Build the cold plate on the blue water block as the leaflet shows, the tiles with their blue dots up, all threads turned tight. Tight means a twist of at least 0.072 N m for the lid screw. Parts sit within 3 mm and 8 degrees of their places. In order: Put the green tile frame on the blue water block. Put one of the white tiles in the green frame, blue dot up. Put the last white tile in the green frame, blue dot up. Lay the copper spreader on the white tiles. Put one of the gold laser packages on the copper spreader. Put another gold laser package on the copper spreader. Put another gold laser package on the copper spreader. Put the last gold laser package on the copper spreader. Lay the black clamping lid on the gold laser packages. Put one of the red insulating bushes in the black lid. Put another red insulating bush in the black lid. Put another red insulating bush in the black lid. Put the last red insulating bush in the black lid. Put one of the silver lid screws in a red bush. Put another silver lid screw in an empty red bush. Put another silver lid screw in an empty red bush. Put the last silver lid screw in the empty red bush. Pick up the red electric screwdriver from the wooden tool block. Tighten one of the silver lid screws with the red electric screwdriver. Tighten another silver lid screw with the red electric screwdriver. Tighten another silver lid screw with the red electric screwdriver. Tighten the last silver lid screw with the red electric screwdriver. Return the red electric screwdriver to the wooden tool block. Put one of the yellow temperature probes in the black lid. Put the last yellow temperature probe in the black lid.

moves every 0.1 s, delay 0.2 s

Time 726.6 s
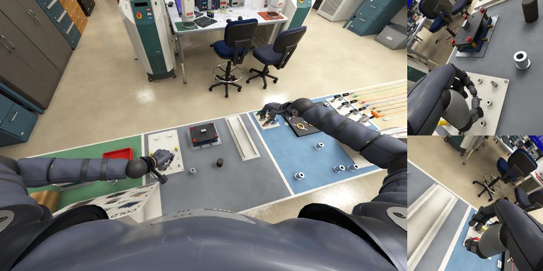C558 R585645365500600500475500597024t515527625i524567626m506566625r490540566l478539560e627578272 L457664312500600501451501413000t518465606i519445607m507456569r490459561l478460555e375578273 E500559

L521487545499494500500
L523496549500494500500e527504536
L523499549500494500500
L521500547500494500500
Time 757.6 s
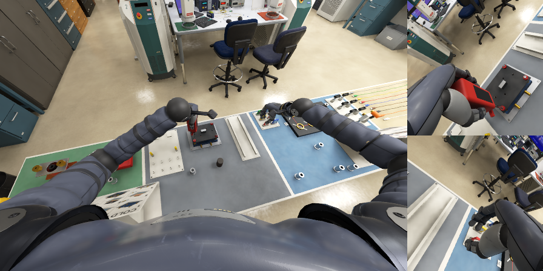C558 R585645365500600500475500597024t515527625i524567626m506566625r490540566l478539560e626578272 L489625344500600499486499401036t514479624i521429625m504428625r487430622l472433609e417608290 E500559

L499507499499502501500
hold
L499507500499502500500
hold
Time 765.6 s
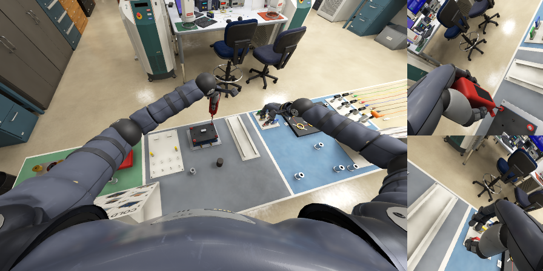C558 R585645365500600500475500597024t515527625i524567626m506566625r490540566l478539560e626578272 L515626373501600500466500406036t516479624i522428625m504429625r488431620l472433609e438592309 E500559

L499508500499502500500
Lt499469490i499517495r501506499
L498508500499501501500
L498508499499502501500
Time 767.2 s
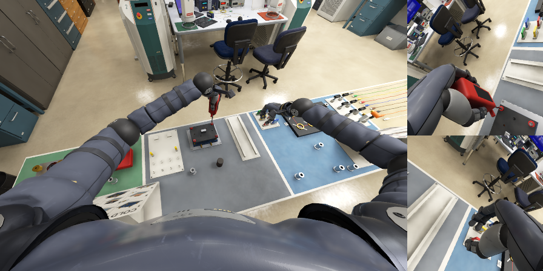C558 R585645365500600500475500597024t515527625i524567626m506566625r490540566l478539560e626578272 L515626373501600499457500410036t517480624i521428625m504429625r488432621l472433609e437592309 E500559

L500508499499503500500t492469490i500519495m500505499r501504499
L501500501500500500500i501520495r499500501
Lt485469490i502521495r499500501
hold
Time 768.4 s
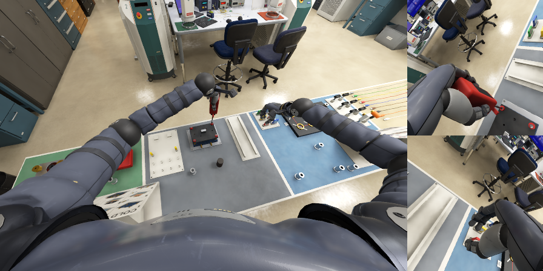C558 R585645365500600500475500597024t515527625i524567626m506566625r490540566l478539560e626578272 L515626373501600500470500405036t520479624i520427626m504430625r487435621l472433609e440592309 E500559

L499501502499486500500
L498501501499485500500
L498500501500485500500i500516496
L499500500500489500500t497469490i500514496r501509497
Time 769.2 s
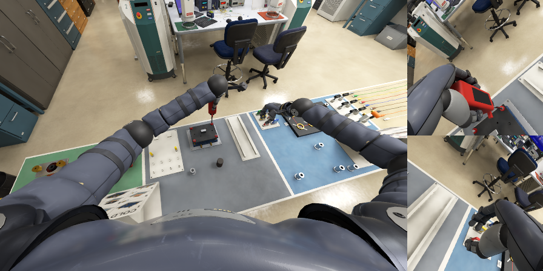C558 R585646365500600500475500597024t515527625i524567626m506566625r490540566l478539560e626578272 L515626374501600500510500401036t506480623i522431625m504428626r488427622l472433609e448593308 E500559

L501486498
L502483491500504500500t506468491e496494504
L504480482500508500500e491495503
L506484474499512500500t507468491r501508498
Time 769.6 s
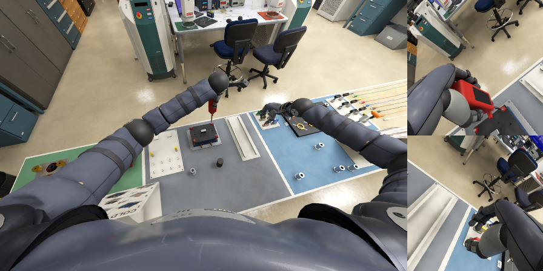C558 R585646365500600500475500597024t515527625i524567626m506566625r490540566l478539560e626578272 L515621373501600500510500400036t508480624i522430625m504428626r487428621l472433609e448591309 E500559

L507492469499514500500
L507498469499514501500
L506501471499512501500t505468490i499515496
L506504476500510500500
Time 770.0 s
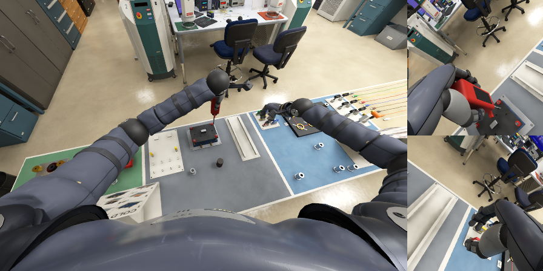C558 R585646365500600500475500597024t515527625i524567626m506566625r490540566l478539560e626578272 L518617362501600499491499400037t512480624i522429625m504428626r488429621l472433609e443593308 E500559

L505506482500508499500
L502508488499505500500
L501509494499503500500
L501506498
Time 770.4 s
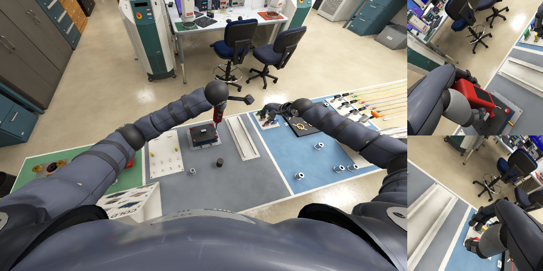C558 R585646365500600500475500597024t515527625i524567626m506566625r490540566l478539560e626578272 L520619352501600499477499403036t513480624i522429625m504429626r488429621l472433609e440597306 E500559

L500502500t504468490
hold
hold
L500501499501500500500
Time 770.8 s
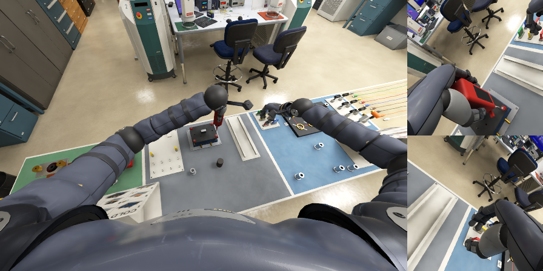C558 R585646365500600500475500597024t515527625i524567626m506566625r490540566l478539560e626578272 L520621351501600498476498403036t514480624i522429625m504429626r488430621l472433609e440597305 E500559

L501504499501500499500
L501505499
L500505500
L500506500t504468490i499516496
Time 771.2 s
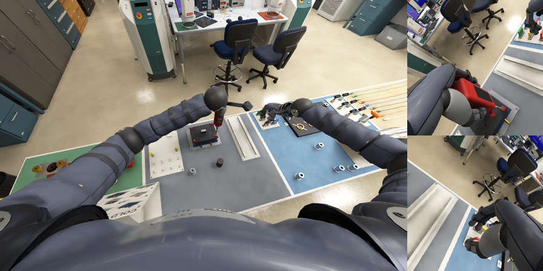C558 R585646365500600500475500597024t515527625i524567626m506566625r490540566l478539560e626578272 L521623351502600499476499403036t514480624i522429625m504429626r488430621l472433609e440598304 E500559

L499507500
L499505499e497500500
L499504499
hold
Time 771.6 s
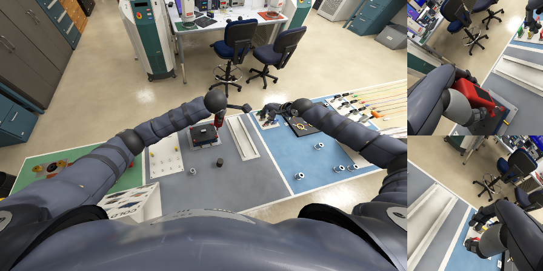C558 R585646365500600500475500597024t515527625i524567626m506566625r490540566l478539560e626578272 L521625352502600500476500403036t516480624i522428626m504429626r488431621l472433609e439599304 E500559

hold
L500504500
L499505499500501500500
L499506499
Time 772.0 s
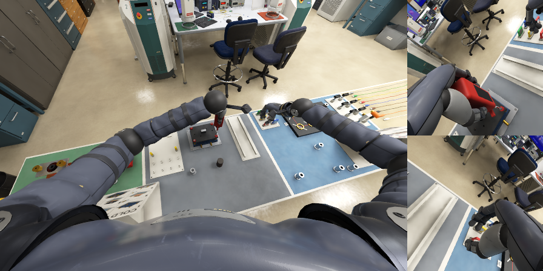C558 R585646365500600500475500597024t515527625i524567626m506566625r490540566l478539560e626578272 L521625352502600500476500403036t516480624i522428626m504429626r488431621l472433609e439599304 E500559

L499506500499502501500
L499507500499502501500
hold
L499507500499502500500
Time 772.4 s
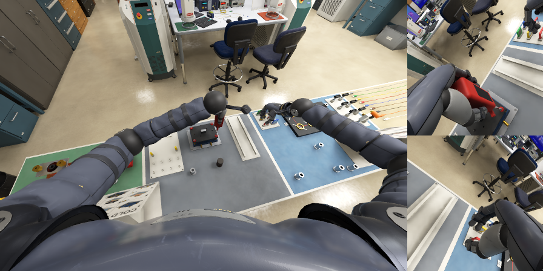C558 R585646365500600500475500597024t515527625i524567626m506566625r490540566l478539560e626578272 L521625352502600500473500404036t517480624i522428626m504429626r488431621l472433609e439599304 E500559

L499508500
L498508500499502501500
L498507499499502501500
Lt500469490i499517495
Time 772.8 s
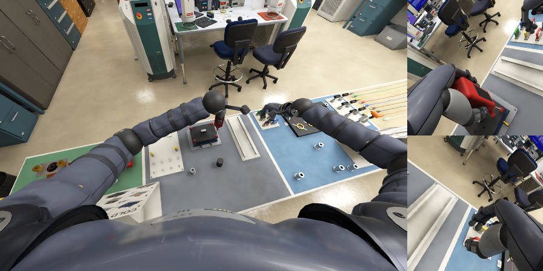C558 R585646365500600500475500597024t515527625i524567626m506566625r490540566l478539560e626578272 L521626352502600500471501404036t517480624i522428626m504429626r488431620l472433609e438599304 E500559

L499508500499502500500
hold
L498507500499502501500
hold
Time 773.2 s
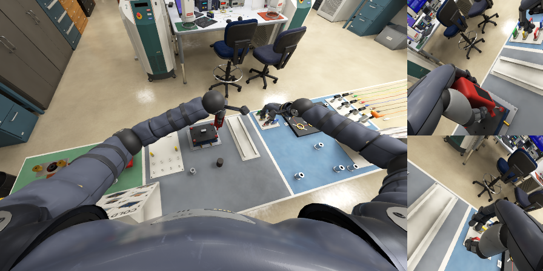C558 R585646365500600500475500597024t515527625i524567626m506566625r490540566l478539560e626578272 L521626352502600500469501405036t517479624i521428625m504429626r488431620l472433609e437599304 E500559

L499507500499502501500
L499508500
L499508500500502500500
hold
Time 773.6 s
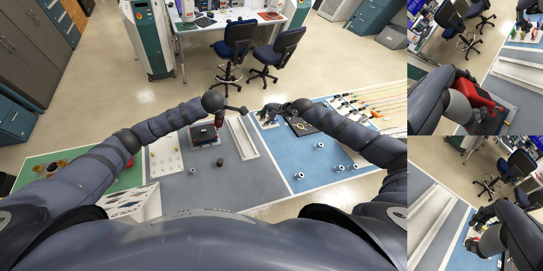C558 R585646365500600500475500597024t515527625i524567626m506566625r490540566l478539560e626578272 L521626352502600500466500406036t517479624i521428625m504429626r488431620l472433609e437599304 E500559

L498507500499501501500
L498507500499502501500
L498507500499502500500t499469491
L498507500499502500500
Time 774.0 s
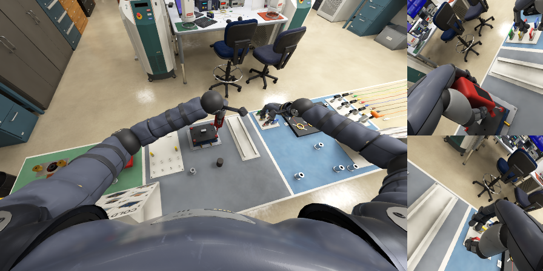C558 R585646365500600500475500597024t515527625i524567626m506566625r490540566l478539560e626578272 L521626352502600500464501407036t517479624i521428625m504429626r488431620l472433609e437599304 E500559

hold
L499507500499502501500
hold
L499507500499501500500
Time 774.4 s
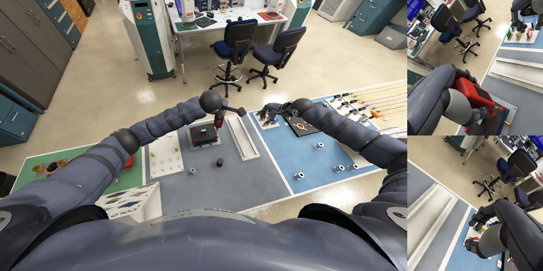C558 R585646365500600500475500597024t515527625i524567626m506566625r490540566l478539560e626578272 L521626352502600500461501408036t516480624i521428625m504429626r488431620l472433609e436598304 E500559

L499507500499502500500
L498507500
L498507500500502501500
hold
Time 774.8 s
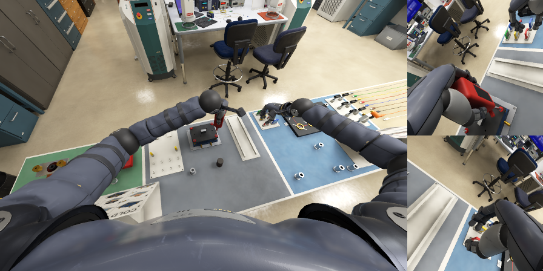C558 R585646365500600500475500597024t515527625i524567626m506566625r490540566l478539560e626578272 L521626352502600500459500409036t516480624i521428625m504429626r488431620l472433609e435598304 E500559

hold
L500507500499501500500t497469490r500504499
L501500501500500500500t494469490i501519495r500504499
Lt490469490i501520495m500505499
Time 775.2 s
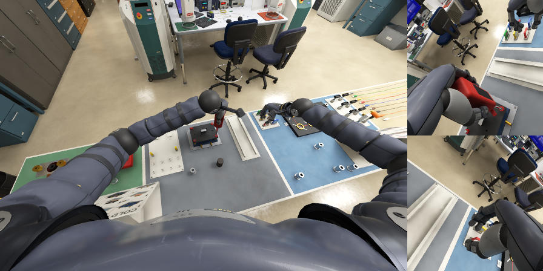C558 R585646365500600500475500597024t515527625i524567626m506566625r490540566l478539560e627578272 L521626352502600500458501409036t521479624i520427625m504430625r488434620l472433609e435598304 E500559

Lt488469490r500499501
L503500499t485469490i502521495r500499501
Lt484469490
Lt483469489m501504498r500501500
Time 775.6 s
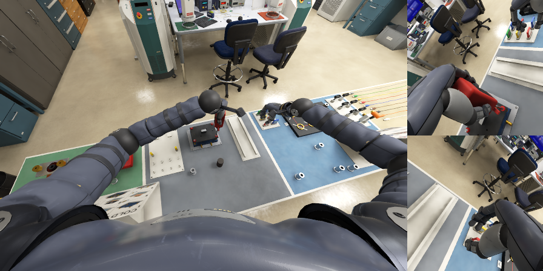C558 R585646365500600500475500597024t515527625i524567626m506566625r490540566l478539560e627578272 L520626352502600500460501408035t525479624i519427625m503432625r488436620l472433609e436598304 E500559

L502500500500498500500
L502500500500490500500t481469489
L502500501500486500500
L501500501500485500500
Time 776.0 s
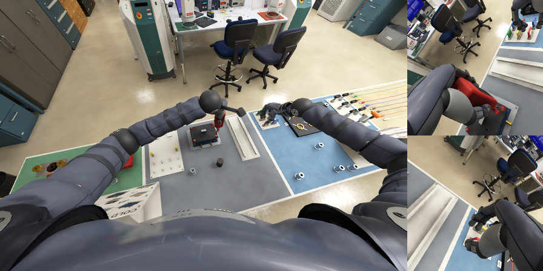C558 R585646365500600500475500597024t515527625i524567626m506566625r490540566l478539560e627578272 L521626352501600501466501406035t523479624i520426625m504431625r488436620l472433609e438599304 E500559

L500500502500485500500
L500500502500485500500t488469489i501519495r500505499
L499501501500484499500
L499500501500484499500t494469490i500516496r501507498
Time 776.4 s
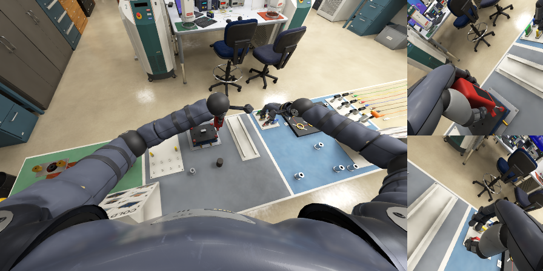C558 R585646365500600500475500597024t515527625i524567626m506566625r490540566l478539560e626578272 L521626352501600501490501400037t513480624i521428625m504429625r487431621l472433609e444600303 E500559

L499500500500488500500
L500499500500493500500t501468491i499513497
L500496500500496500500t504468491i499512497r500509497
L500493500t506468491
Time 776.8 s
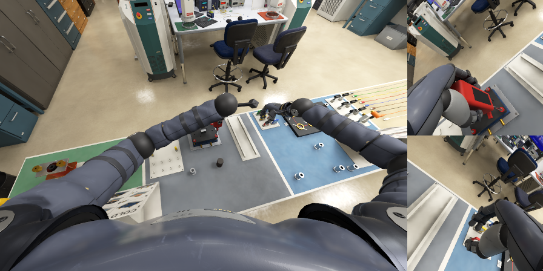C558 R585646365500600500475500597024t515527625i524567626m506566625r490540566l478539560e626578272 L520626352502600501512501401036t505480623i522431625m504429625r488428622l472433609e449601302 E500559

L500489500e501493505
L500487499t507468491r500508498e500493506
L491483502500503500500e492493506
L480479507499506500500t507468491e481493506
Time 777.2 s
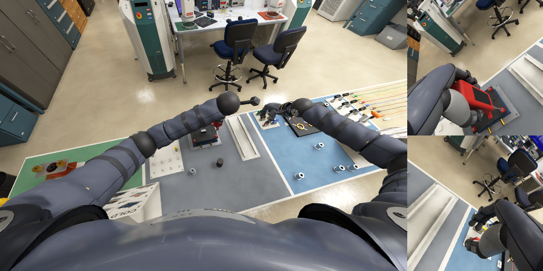C558 R585646365500600500475500597024t515527625i524567626m506566625r490540566l478539560e626578272 L521623352502600501514501401036t507481624i522430625m504429625r487428621l472433609e450599303 E500559

L468483512499510500500e467493505
L458491515500513500500e456496500
L456497516500514500500t505468490i499515496m500507498e454497496
L459499514499513500500e458496494
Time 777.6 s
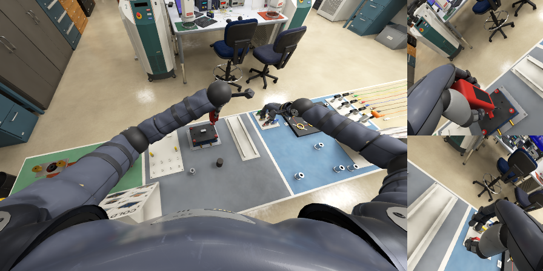C558 R585646365500600500475500597024t515527625i524567626m506566625r490540566l478539560e626578272 L510616356502600500503500400037t511480624i522429625m504429625r487429621l472433609e436597305 E500559

L465499512499512500500e464495494
L470500511500510500500e469495493
L474503510500508500500
L478506508500506500500t504469491i500516496
